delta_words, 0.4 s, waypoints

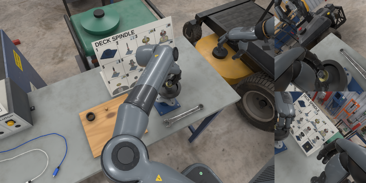R 365 538 515, 0 100 1, -73 -1 69, 44, tips 17 17 123, 26 77 125, 6 77 125, -13 40 67. L 128 637 436, -3 100 -2, -91 -3 -42, 28, tips 17 -25 124, 26 -69 124, 6 -70 125, -13 -40 66. Base. Camera 822, -1 85 52, 100 1 0

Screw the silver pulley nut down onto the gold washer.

R right 0 close 1t500500500i500499500m500500500r500500500 L up 1 tipaway 1 ccw 37 close 1t500500500i500500500m500500500r500500500 B500500500
